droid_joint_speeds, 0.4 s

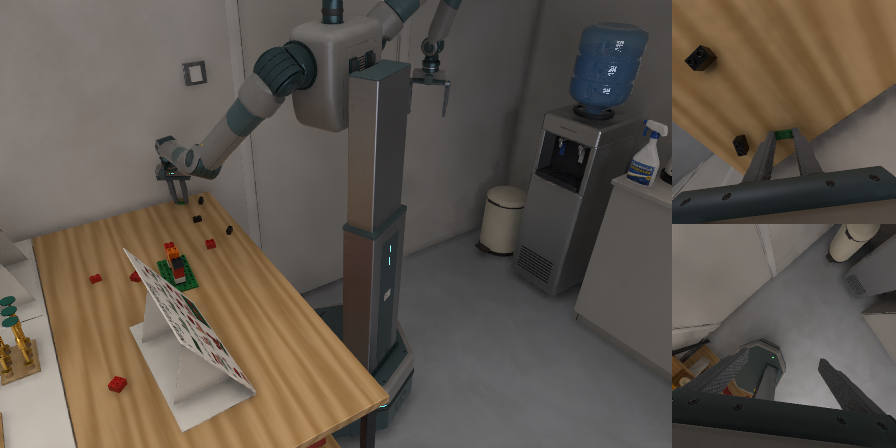R joints 35 145 -119 141 66 -17 73, -42 -539 326, 0 0 -100, -95 -31 0, 128. L joints 39 10 -36 55 -146 77 145, 697 151 16, 9 -14 -99, 83 56 0, 31. Torso joints 931. Base. Camera -821 1315 1030, 46 -71 -53, -84 -55 0

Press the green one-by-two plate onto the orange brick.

[0.00, 0.00, 0.00, 0.00, 0.00, 0.00, 0.00, 0.00, -0.03, 0.09, 0.01, 0.28, 0.04, 0.19, 0.07, 0.84, 0.000, 0.000, 0.000, 0.000]
